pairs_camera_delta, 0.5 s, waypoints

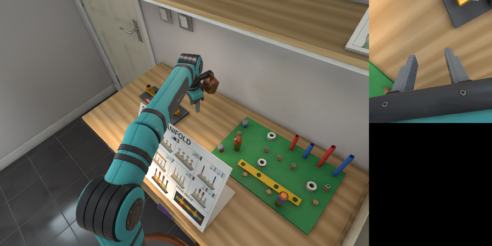R 47 -78 987, 12 62 78, -41 -68 60, 44. Base. Camera 833, -13 -61 -78

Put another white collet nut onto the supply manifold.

position x=+104 y=+33 z=-28 rotation rx=-5.0 ry=-25.2 rz=-32.2 | base forward=+0 left=+0 turn_left=+0.0
